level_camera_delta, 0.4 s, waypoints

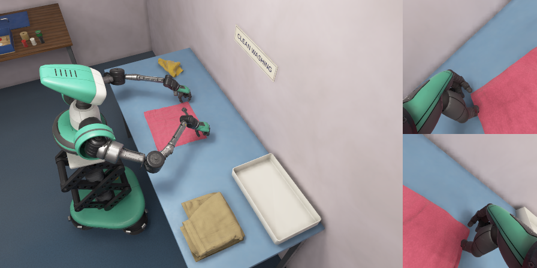R 40 1486 1218, 1 100 1, 93 -2 36, 20, tips 15 23 124, 15 71 126, 7 43 74, -10 41 66, -22 39 59. L -79 1488 1516, 1 100 0, -93 1 -36, 20, tips 15 -23 124, 16 -71 126, 6 -43 75, -10 -41 66, -22 -39 59. Base. Camera 2320, 2 77 63, 100 -2 0

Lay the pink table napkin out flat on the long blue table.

R500519499500500500501t500499500i500500500m500500500r500500500l500500500 L501517501501500500501t500500500i500500500m500500500r500500500l500500500 B500500500
